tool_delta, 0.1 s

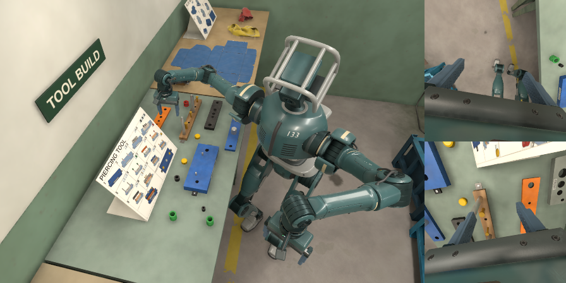R -230 941 1057, 0 100 0, -99 1 15, 76. L 195 825 335, 0 100 0, -74 0 68, 110. Base. Camera 1122, -1 74 67, 100 2 0

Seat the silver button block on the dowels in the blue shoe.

R462535512499499502500 L500500500 B500500500
